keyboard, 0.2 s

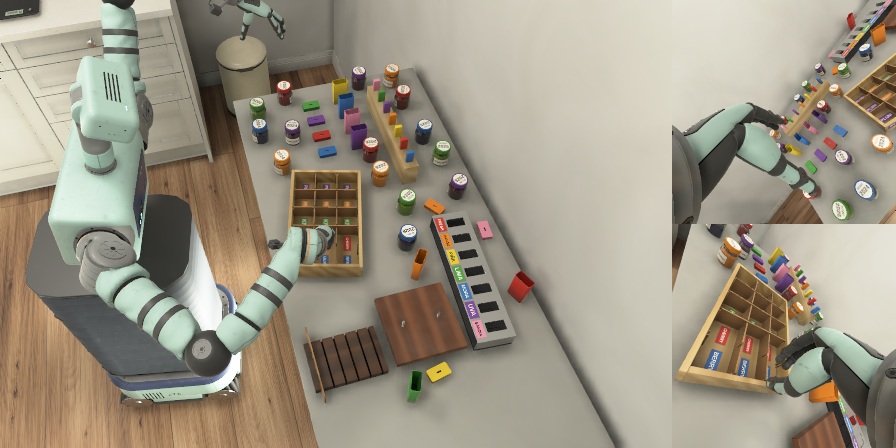R -32 1175 727, 3 100 3, 46 -4 88, 22, tips 12 22 105, 18 57 105, 3 56 105. L -188 910 1211, 0 100 0, -100 0 -9, 81, tips 13 10 103, 18 -89 104, 3 -90 105. Base. Camera 2158, 0 82 57, 100 0 0

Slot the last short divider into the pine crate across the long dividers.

R> a3 r1 s46 e7 j1
